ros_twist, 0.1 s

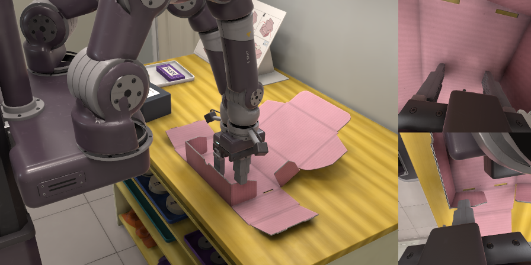R 373 -125 82, 0 0 -100, 100 4 0, 0. L 420 -18 15, 0 0 -100, -100 -2 0, 70. Base. Camera -151 -862 737, 42 75 -51, 87 -49 -1

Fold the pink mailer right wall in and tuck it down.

right_twist: {linear: {x: 0.039, y: 0.003, z: 0.018}, angular: {x: 0.00, y: 0.00, z: 0.00}}
right_gripper: {position: 0.000}
left_twist: {linear: {x: 0.000, y: 0.000, z: 0.000}, angular: {x: 0.00, y: 0.00, z: 0.00}}
left_gripper: {position: 0.070}
cmd_vel: {linear: {x: 0.000, y: 0.000}, angular: {z: 0.00}}
